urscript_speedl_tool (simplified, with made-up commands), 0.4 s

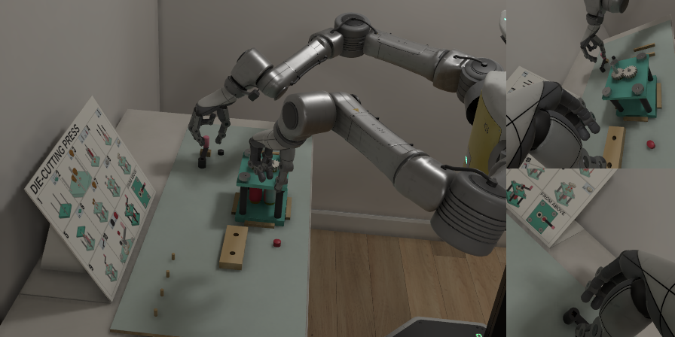R -70 863 1585, 0 100 -1, -99 0 -11, 27, tips 15 29 134, 26 73 135, 7 72 135, -11 43 71. L 78 728 1175, 0 100 0, 55 0 -83, 30, tips 15 -28 134, 26 -73 135, 7 -74 135, -11 -44 71. Base. Camera 958, 3 51 86, 100 -5 0

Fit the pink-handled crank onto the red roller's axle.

right: speedl(in_tool([-0.053, 0.039, 0.039, 0.01, -0.02, 0.44]), a=5)
right: rq_move(187)
right: set_thumb([0.000, 0.000, 0.000])
right: set_index([0.000, 0.000, 0.000])
right: set_middle([0.000, 0.000, 0.000])
right: set_ring([0.000, 0.000, 0.000])
left: speedl(in_tool([0.000, 0.000, 0.000, 0.00, 0.00, 0.00]), a=5)
left: rq_move(182)
left: set_thumb([0.000, 0.000, 0.000])
left: set_index([0.000, 0.000, 0.000])
left: set_middle([0.000, 0.000, 0.000])
left: set_ring([0.000, 0.000, 0.000])
set_base([0.000, 0.000, 0.000])
